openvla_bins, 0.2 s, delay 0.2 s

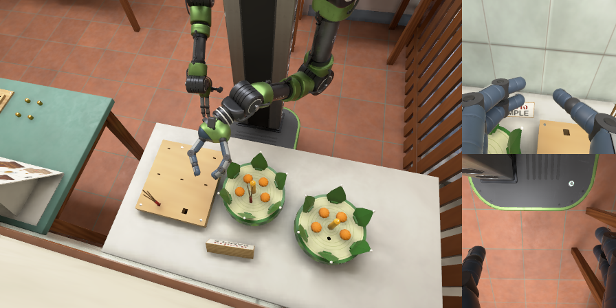R -108 -255 1387, 9 42 90, -16 90 -40, 126, tips 0 -75 146, 12 74 147, -12 74 147. L -64 47 754, -17 95 -24, -98 -13 18, 32, tips 0 25 146, 12 -24 146, -12 -24 146. Base. Camera 1713, -9 -42 -90

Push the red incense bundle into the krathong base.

128 128 128 128 128 128 255 128 128 128 128 128 128 128 128 128 93 129 150 127 134 146 66 128 128 128 128 128 128 128 128 128 128 128 128
